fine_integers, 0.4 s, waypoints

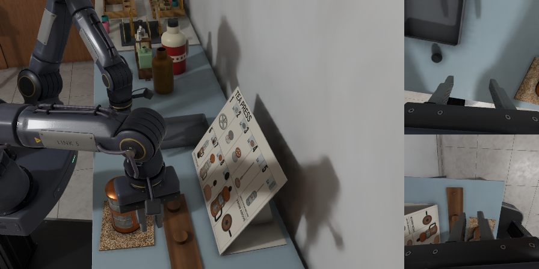R 536 -402 299, 0 0 -100, -92 -39 0, 20. L 365 79 115, 0 0 -100, 35 -94 0, 65. Base. Camera 657 -877 912, -4 78 -63, 100 6 1
53642,-40222,29902,26128,-17404,-57,2027,36494,7950,11537,30893,5613,57,6493,0,0,0

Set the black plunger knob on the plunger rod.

53636,-40226,29898,26120,-17400,-47,2027,34943,16165,7325,30846,5813,27,5493,2,1,1
